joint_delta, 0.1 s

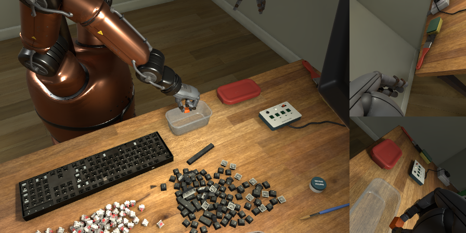R joints 3 22 -1 126 -13 -1 -21, 461 -157 109, -1 0 -100, 91 41 0, 4, tips 13 27 104, 13 49 105, 5 38 53, -9 36 47. L joints 4 29 -16 84 3 27 -23, 594 337 203, 0 0 -100, -100 0 0, 81, tips 13 10 103, 18 -89 104, 3 -89 105, -11 -90 102. Torso joints 19. Camera 580 -796 770, -16 66 -73, 97 24 0

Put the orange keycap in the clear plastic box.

R450521481515504476500496t501512496i502490497m500499501r500500500
